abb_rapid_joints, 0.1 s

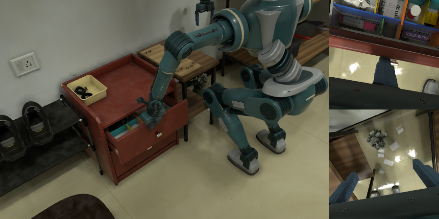R joints 92 15 -99 53 -84 85 -143, 604 -130 598, -1 0 -100, -1 -100 0, 110. L joints 44 112 -113 102 137 -7 -52, 140 590 418, 30 3 -95, 9 -100 -1, 0. Torso joints 52. Base. Camera -805 1071 1386, 66 -40 -64, -56 -83 -7
T_ROB_R: MoveAbsJ [91.6,15.5,-98.5,52.8,-83.9,84.9,-142.8], vmax, fine, tool0;
T_ROB_R: g_MoveTo 110.0;
T_ROB_L: MoveAbsJ [44.4,112.1,-113.5,102.5,137.2,-7.3,-51.6], vmax, fine, tool0;
T_ROB_L: g_MoveTo 0.0;
Set_torso [51.8];
Set_base [0.0,0.0,0.0];

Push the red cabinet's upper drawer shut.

T_ROB_L: MoveAbsJ [29.1,107.2,-96.5,100.2,133.7,-7.2,-41.4], vmax, fine, tool0;
T_ROB_L: g_MoveTo 0.5;
Set_base [0.0,-0.1,0.0];
